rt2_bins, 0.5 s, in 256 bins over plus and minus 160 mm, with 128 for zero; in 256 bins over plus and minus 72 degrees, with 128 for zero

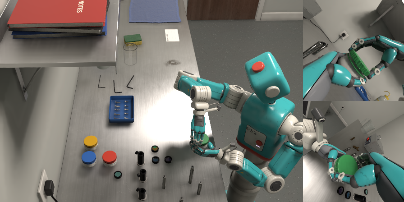R 347 -110 156, 0 0 -100, 79 62 0, 43, tips 25 6 81, 11 61 82, 0 57 83, -8 54 80, -18 55 72. L 343 -119 139, -13 -91 40, -99 14 0, 42, tips 9 -7 82, 15 -66 83, 3 -52 83, -9 -57 80, -19 -57 72. Camera 1072 306 1114, -54 -49 -69, -68 73 1

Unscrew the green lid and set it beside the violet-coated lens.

0 128 129 128 128 128 152 135 126 128 128 129 131 130 129 129 128 128 127 128 128 128 128 128 128 128 128 128 128 149 130 128 128 127 128 128 128 128 128 128 125 128 128 128 128
